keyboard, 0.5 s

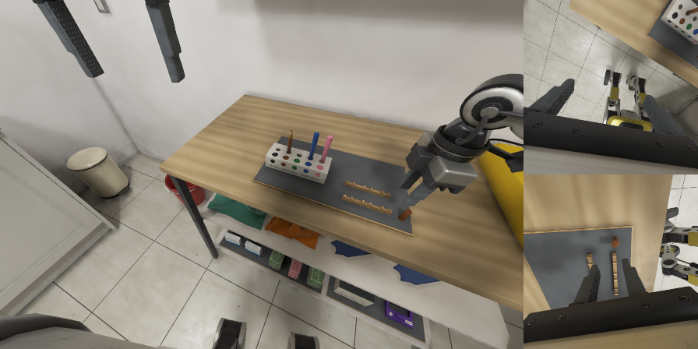R 327 326 254, 0 100 3, -26 3 -97, 36. L -168 79 265, 0 100 0, 99 0 -15, 110. Base. Camera 418, 0 73 69, 100 0 0

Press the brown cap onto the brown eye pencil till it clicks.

R> d17 f23 s15 k1 e9 j1
